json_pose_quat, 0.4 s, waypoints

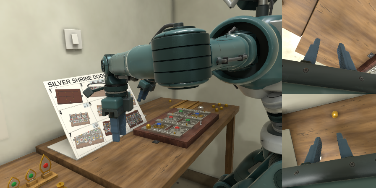R 626 -92 84, 45 1 -89, 3 -100 1, 35. L 330 410 113, 0 0 -100, 34 -94 0, 40. Base. Camera -88 834 359, 60 -77 -21, -80 -60 -5
{"right": {"position": [0.626, -0.092, 0.084], "rotation": [0.001, -0.972, -0.014, -0.233], "gripper": 0.035}, "left": {"position": [0.330, 0.410, 0.113], "rotation": [0.001, 0.985, 0.175, 0.000], "gripper": 0.040}, "base": [0.000, 0.000, 0.000]}

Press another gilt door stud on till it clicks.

{"right": {"position": [0.692, -0.115, 0.068], "rotation": [0.000, -0.967, -0.003, -0.256]}, "left": {"position": [0.330, 0.411, 0.113], "rotation": [-0.001, 0.986, 0.169, -0.005], "gripper": 0.041}}
